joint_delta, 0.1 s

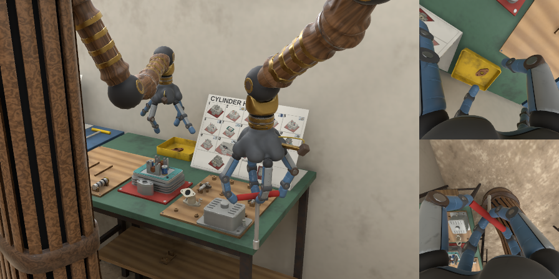R joints 74 91 -147 138 42 -56 -75, 315 -352 238, 0 0 -100, -91 42 0, 103, tips 0 -61 178, 14 0 178, 0 61 178, -13 0 178. L joints -35 22 76 94 -21 -96 -33, 571 446 137, 3 2 -100, -99 -17 -3, 82, tips 0 51 179, 144 0 160, 0 -51 179, -146 0 158. Torso joints 662. Base. Camera -448 -1131 807, 58 73 -36, 79 -62 0

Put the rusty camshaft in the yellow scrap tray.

R500500500500499500500485t501530491i466500474m503459486r532501477 L473453477527544494573500i503500497m500500500r500500501 T501 B500500500
